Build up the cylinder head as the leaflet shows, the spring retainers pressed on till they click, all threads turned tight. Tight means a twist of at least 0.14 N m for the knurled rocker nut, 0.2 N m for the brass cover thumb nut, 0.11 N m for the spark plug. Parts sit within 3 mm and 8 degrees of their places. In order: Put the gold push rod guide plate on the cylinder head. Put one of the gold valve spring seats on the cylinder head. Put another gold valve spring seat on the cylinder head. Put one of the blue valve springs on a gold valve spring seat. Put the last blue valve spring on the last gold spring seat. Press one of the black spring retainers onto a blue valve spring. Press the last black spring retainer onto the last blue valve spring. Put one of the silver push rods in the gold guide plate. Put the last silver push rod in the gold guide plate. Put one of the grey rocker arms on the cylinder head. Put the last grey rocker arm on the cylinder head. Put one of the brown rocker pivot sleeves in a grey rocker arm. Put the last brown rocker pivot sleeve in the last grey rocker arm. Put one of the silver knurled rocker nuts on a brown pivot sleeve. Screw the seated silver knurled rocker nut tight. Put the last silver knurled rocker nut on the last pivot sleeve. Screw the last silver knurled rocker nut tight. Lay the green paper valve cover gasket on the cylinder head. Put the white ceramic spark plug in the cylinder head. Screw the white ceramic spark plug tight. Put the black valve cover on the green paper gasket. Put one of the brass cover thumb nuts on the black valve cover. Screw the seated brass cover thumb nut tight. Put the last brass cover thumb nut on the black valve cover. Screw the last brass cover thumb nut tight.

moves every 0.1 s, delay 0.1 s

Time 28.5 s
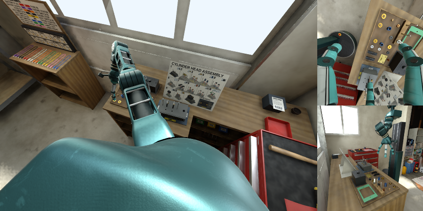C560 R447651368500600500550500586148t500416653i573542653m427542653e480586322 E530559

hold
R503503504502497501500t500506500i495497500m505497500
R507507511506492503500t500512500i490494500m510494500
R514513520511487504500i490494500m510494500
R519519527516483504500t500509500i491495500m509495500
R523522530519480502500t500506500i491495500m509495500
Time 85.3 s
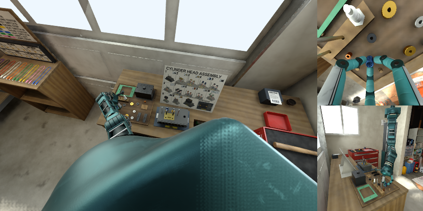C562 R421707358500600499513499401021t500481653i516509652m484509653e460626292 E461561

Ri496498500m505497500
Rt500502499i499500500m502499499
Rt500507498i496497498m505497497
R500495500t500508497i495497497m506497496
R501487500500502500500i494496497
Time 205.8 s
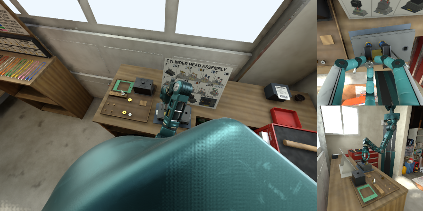C562 R517664340501600499573499432026t500480652i518511652m481511652e507642275 E461561

Rt500499500
R501500501
hold
hold
hold
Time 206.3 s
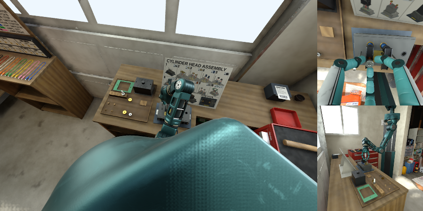C562 R517664340500600499581499441027t500478652i518511652m481511652e509641278 E461561

hold
R499500500
hold
R499500500
R499500500
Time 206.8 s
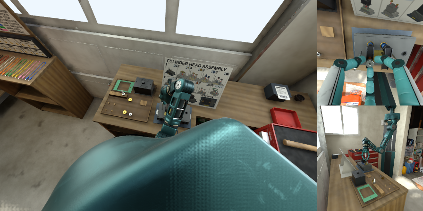C562 R517664340500600499581499441027t500478652i518511652m481511652e509641278 E461561

hold
hold
Rt500505500i496498500m504498500
R501499500501500501500
hold
Rt500505500i496498500m504498500
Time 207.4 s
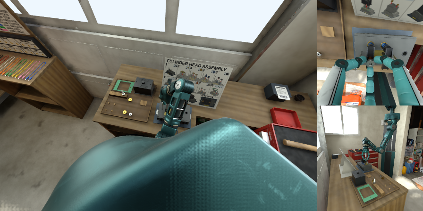C562 R517664340500600500581500441021t500482652i516509652m483510652e509641278 E461561

Rt500500499i496498500m504498500
R500500499500502500500i500500499
R500500499500511500500t500506497i493496496m505497497
R500500500500520500500t500519492i480488487m518489488
R500500500500525500500t500528485i469482477m529483477
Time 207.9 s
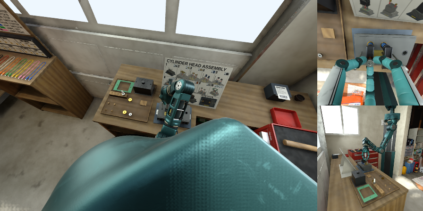C562 R517664340500600500577501436018t500482652i515509652m486508652e509641277 E461561

R500499499500526500500t500530482i466480472m532481473
R500499499500526500500
R499499500500525500500i467481473
R500499500500526500500m531482474
R500499500500526499500i468481474
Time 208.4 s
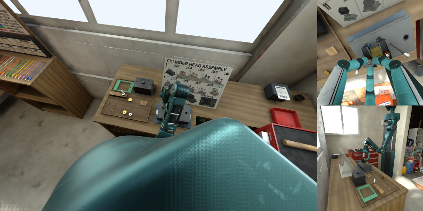C562 R517664340499600500541500409013t500484652i513507651m488507651e506644273 E461561

R500499500500526499500
R500499500500524500500
R500499500500516500500
hold
hold
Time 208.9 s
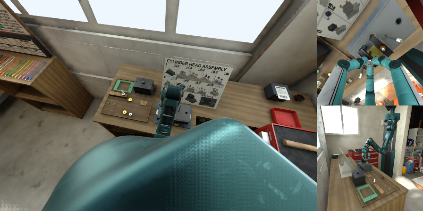C562 R517664340499600500501500400013t500484652i512507651m488507651e503645270 E461561

hold
Rt500516492i483489489m517490489
Rt500499500i499500500m501500500
Ri501500500m499500500
Rt500499500i501501500m499501500
Rt500499499i501501499m499501499
Rt500498499i502501499m499501499
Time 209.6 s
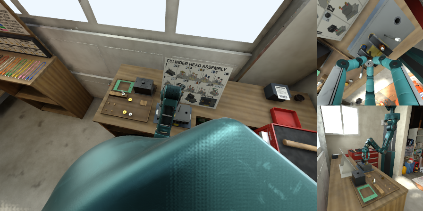C562 R517664340500600500500500400018t500481653i514508652m486508652e503645271 E461561

Rt500497499i503502499m498501499
R500500500t500498500i502501500
R500500500500491500500
R500500500500474500500i501501501m498501501
R500500500500461500500m498501501
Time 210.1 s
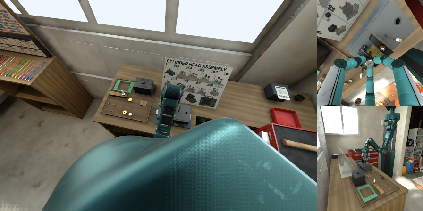C562 R517664340500600500504500400023t500479652i517510651m484509651e503645271 E461561

R500500500500457500500i502501501
R500500500500457500500
R501500500500457500500
R501500500500467501500
R500500500500483501500m499501500
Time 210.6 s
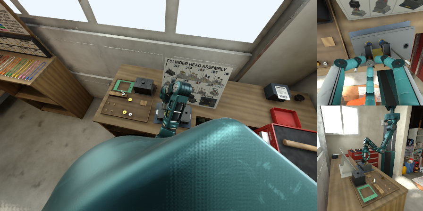C562 R517664340500600500571500430026t500479652i519511652m482510652e508642276 E461561

hold
hold
R500499500
hold
hold
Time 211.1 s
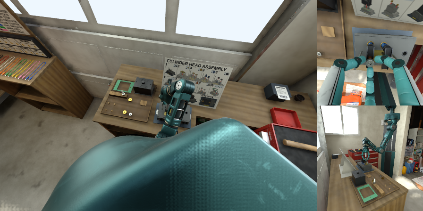C562 R517664340500600500581500441027t500479652i519511652m481511652e509641278 E461561

hold
hold
hold
R501500500
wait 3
R499500500t500504500i496498500m503498500
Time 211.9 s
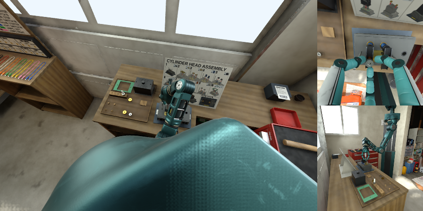C562 R517664340500600500581500441027t500479652i519511652m481511652e510641278 E461561

hold
R499500500500500499500t500504500i496498500
Rt500504500i496497500m503498500
Rt500499500i496497500m503498501
R500500499500502500500i500500499
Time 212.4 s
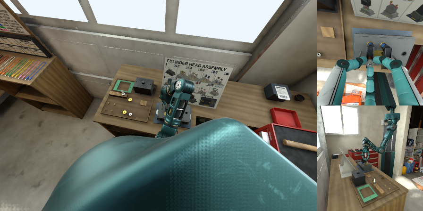C562 R517664340500600500581500441018t500483653i515509653m485509652e509641278 E461561

R500500499500510500500i500500499m504498500
R499501500500520500500t500506498i492495496m506496497
R499500500500525500500t500517492i479488488m519489488
R499500500500526500500t500518491i477487486m521488485
R499500501500526500500t500520489i476486484m523487483
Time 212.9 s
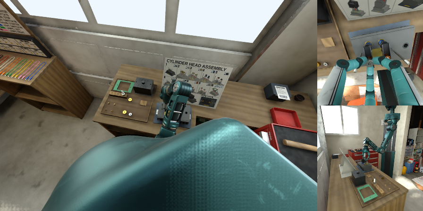C562 R517664340500600500561500421014t500483652i513507652m487507652e508642275 E461561

R500499501500526500500t500522488i473485481m526485481
R500499500500526500500t500524486i470483477m528484478
R501499500500526500500t500526485i466481473m531482475
R501499499501526500500t500527483i465480470m532482473
R500499499501525499500t500526484
